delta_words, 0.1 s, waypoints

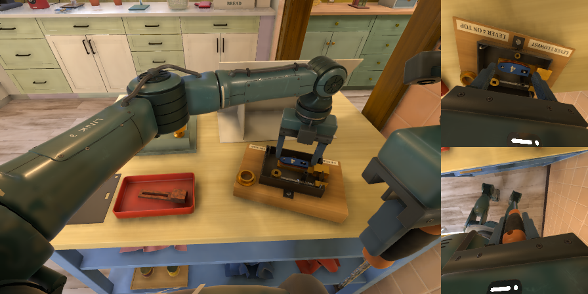R 169 202 94, 0 100 -1, 99 0 15, 33. L 192 376 384, 0 100 1, 96 0 -29, 77. Base. Head 19 42. Camera 468, 0 67 74, 100 0 0

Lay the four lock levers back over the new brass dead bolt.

R right 1 close 33 L right 8 up 17 near 3 tipnear 3 ccw 15 tipright 1 close 40 B500500500 E499500
